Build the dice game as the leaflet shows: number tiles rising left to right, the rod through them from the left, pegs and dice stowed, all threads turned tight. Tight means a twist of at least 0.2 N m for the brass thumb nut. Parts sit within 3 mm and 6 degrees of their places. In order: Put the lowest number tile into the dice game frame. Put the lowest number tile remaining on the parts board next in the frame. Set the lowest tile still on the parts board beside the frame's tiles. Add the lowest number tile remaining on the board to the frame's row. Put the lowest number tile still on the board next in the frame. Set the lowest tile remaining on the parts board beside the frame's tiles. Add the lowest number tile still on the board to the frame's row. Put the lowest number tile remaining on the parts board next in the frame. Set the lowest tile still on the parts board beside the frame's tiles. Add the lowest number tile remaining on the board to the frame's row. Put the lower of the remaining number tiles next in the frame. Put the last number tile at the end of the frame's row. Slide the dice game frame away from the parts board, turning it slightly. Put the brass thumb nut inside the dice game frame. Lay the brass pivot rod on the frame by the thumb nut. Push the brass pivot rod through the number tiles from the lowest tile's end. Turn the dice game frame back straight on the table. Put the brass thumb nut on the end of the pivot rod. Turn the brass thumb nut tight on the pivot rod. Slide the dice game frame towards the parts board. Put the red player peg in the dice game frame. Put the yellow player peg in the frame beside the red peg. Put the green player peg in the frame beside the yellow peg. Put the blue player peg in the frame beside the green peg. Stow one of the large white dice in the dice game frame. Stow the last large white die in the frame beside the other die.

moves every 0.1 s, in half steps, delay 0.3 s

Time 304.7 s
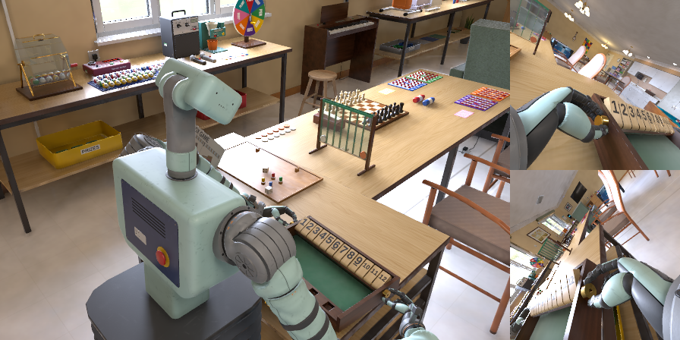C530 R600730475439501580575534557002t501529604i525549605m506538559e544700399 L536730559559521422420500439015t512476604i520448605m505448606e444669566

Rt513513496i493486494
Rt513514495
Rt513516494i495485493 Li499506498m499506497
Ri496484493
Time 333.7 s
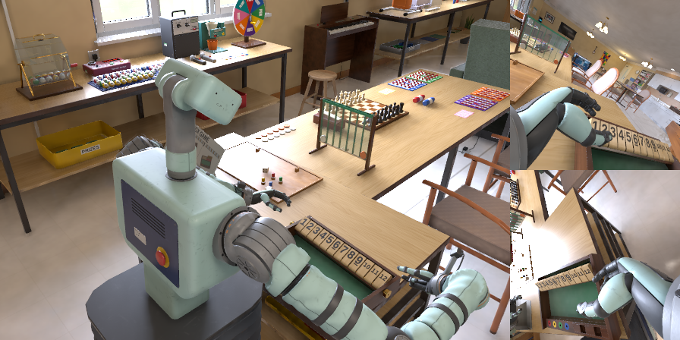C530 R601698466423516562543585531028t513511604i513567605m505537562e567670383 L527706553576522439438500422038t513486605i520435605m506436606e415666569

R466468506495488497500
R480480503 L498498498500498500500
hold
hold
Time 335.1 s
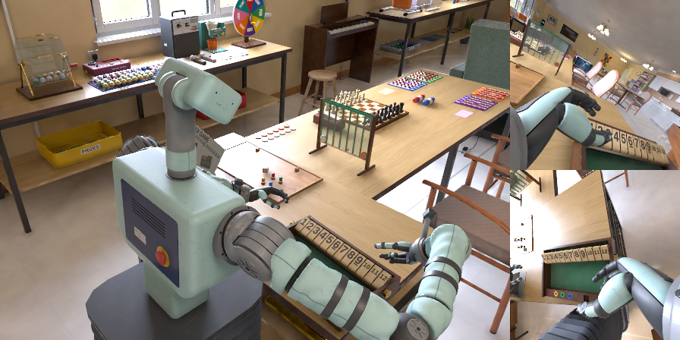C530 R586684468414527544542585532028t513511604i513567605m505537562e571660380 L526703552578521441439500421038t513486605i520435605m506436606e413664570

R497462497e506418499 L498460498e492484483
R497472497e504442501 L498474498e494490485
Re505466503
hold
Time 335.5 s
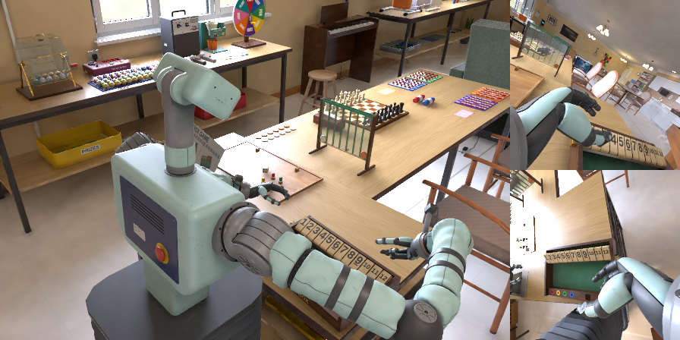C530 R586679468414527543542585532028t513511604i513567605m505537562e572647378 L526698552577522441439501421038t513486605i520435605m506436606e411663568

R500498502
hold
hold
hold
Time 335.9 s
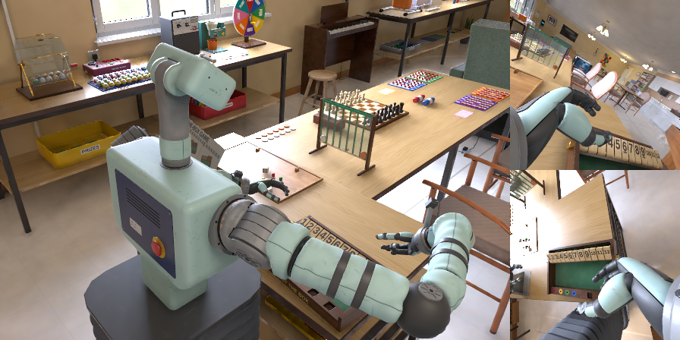C530 R586676468414527543542585532028t513511604i513567605m505537562e573639378 L526696551578521441439500421038t513486605i520435605m506436606e410661566

B499501495
B498502486
B497503476
B496505467
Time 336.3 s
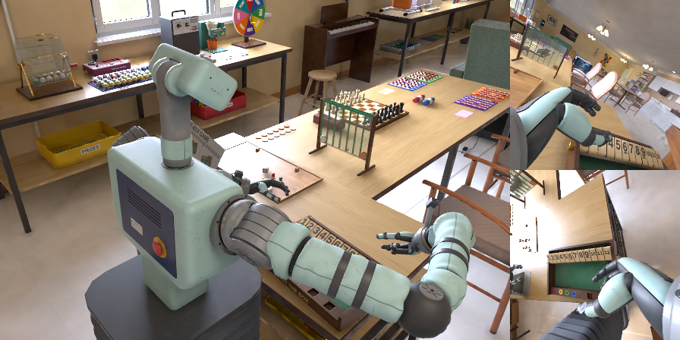C530 R586676468414527543542585532028t513511604i513567605m505537562e573639378 L526695552578521441439500421038t513486605i520435605m506436606e410661566

B494507458
B493508450
B493509442
B492510435
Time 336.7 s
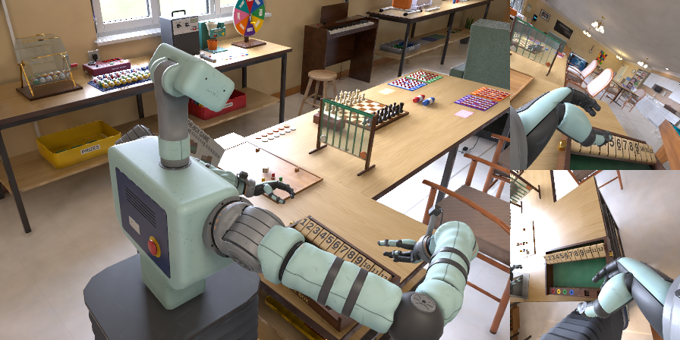C530 R585676460417527549544585529028t513511604i513567605m505537562e566639371 L531695547573522435434500425038t513486605i520435605m506436606e416661569

B491510430
B491511426
B490512424
B490512421
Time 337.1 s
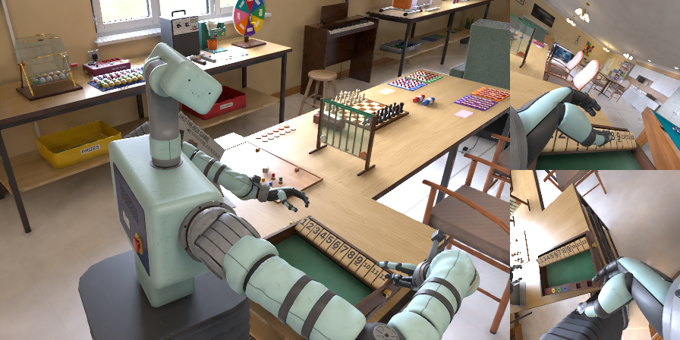C530 R580676438427527563549585521028t513511604i513567605m505537562e545639354 L541695534561521424422500438038t513486605i520435605m506436606e432661576

B490512421
B490512422
B490512424
B491511427
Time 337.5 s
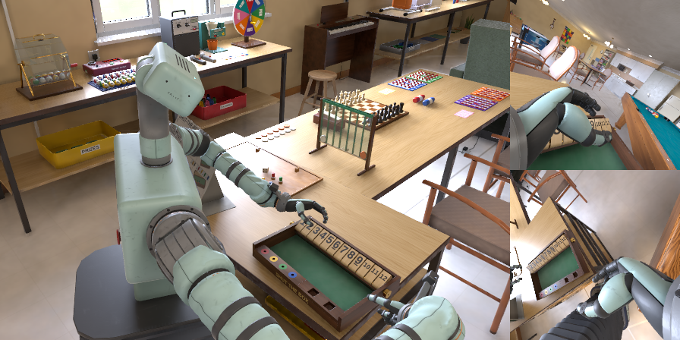C530 R567676412444527578552585509028t513511604i513567605m505537562e514639338 L552695513541521412409500458038t513486605i520435605m506436606e456661580

B492511432
B492510438
B492508445
B494507452
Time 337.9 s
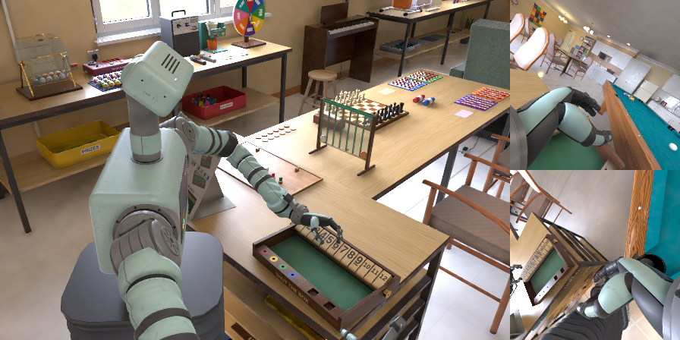C530 R548676389464527589553585496028t513511604i513567605m505537562e480639329 L558695491520521404402500480038t513486605i520435605m506436606e480661578

B495506460
B496505469
B497503479
B499501489
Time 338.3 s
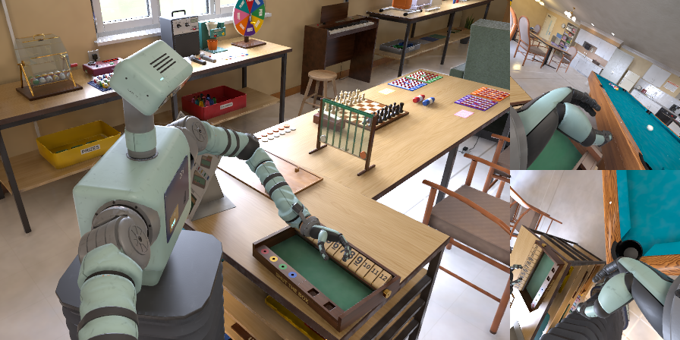C530 R531676375480527594551585487028t513511604i513567605m505537562e454639329 L558695475503521402400500497038t513486605i520435605m506436606e497661573

B498502495
B492505492
B483510483
B475515473
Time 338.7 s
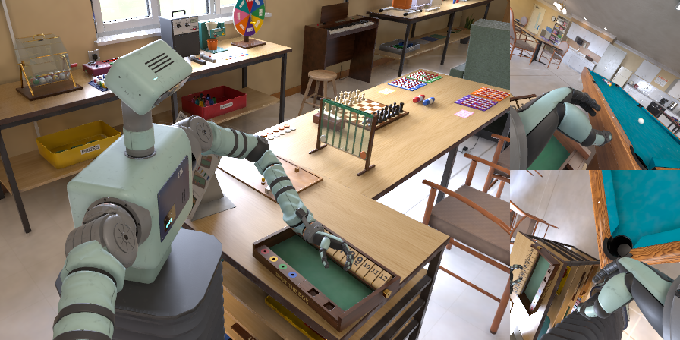C530 R524676370486527595550585483028t513511604i513567605m505537562e443639329 L558695468496521402400500504038t513486605i520435605m506436606e503661570

B467520464
B460525456
B454529449
B450532444
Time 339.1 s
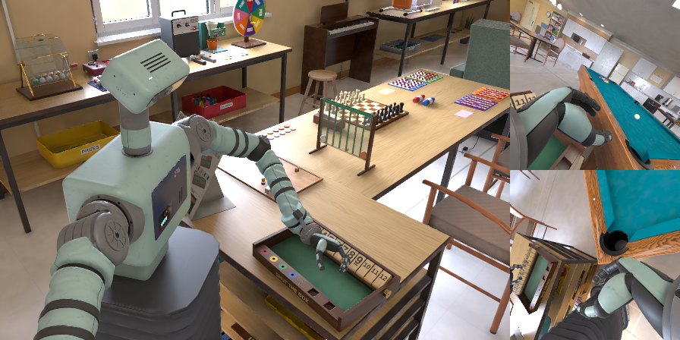C530 R514676371491526596549585481028t513511604i513567605m505537562e430638335 L553696466491522403400500510038t513486605i520435605m506436606e503661573

B446534440
B445536438
B444537437
B445536438
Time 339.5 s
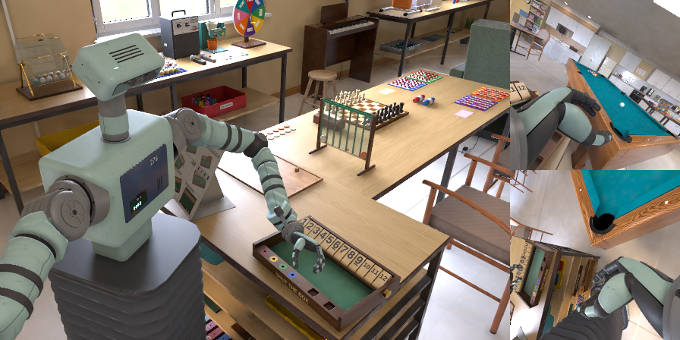C530 R482676377506527596546585474028t513511604i513567605m505537562e394638354 L535695466476522405403500525038t513486605i520435605m506436606e502661578

B447534441
B450531445
B455528450
B461525456
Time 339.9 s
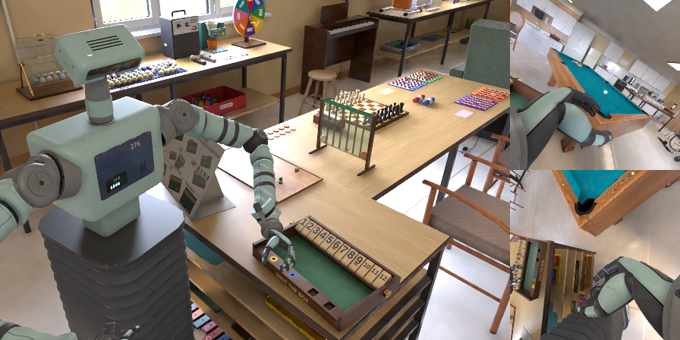C530 R445676392524527593540585465028t513511604i513567605m505537562e354639386 L513695469458521412410501543038t513486605i520435605m506436606e503661585

B468520464
B475515473
B484510483
B493504492
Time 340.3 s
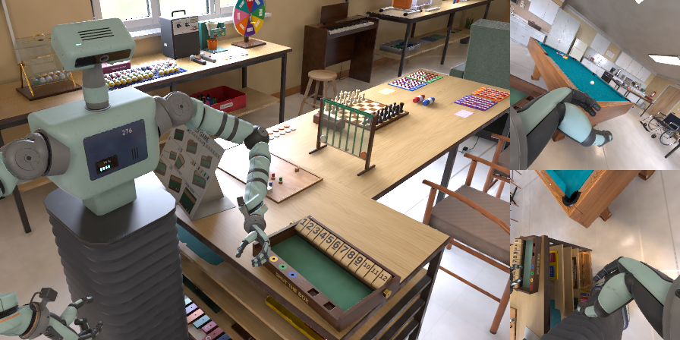C530 R417676409539527588534585459028t513511604i513567605m505537562e327639416 L497695474445521419417501556038t513486605i520435605m506436606e505661590

hold
hold
hold
hold
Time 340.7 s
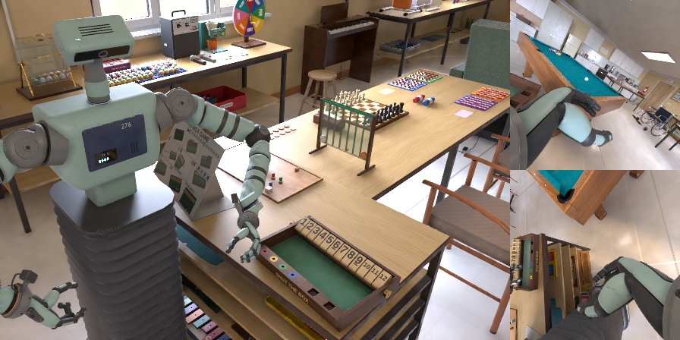C530 R407675417544527586532585457028t513511604i513567605m505537562e318639429 L491695477441521422421501561038t513486605i520435605m506436606e505661592

hold
hold
hold
hold
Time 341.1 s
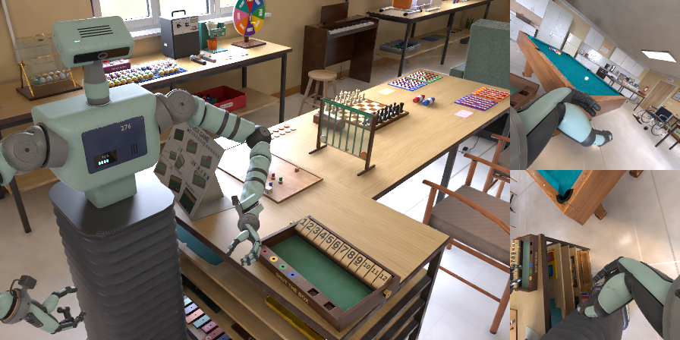C530 R408676415544527586532585458028t513511604i513567605m505537562e318639429 L491696476440522423421500561038t513486605i520435605m506436606e505661592

hold
hold
L498496502500500498500
L498494502498502490500
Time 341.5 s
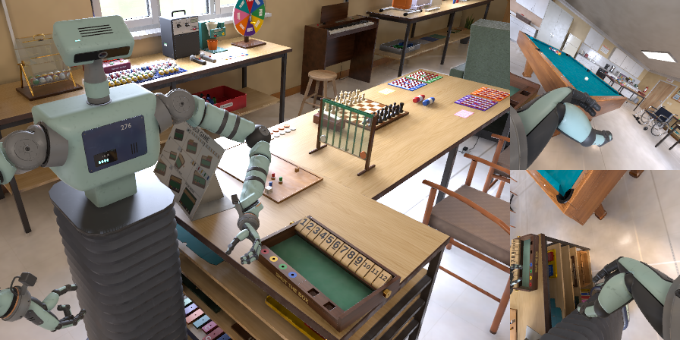C530 R408676416544527586532585458028t513511604i513567605m505537562e318639429 L491695476441521423421500561038t513486605i520435605m506436606e505661592

L500492500496504481500e505494493
L501490496493506469500e509486486
L503486493489508460500e512482483
L500482492484510448500e514478480
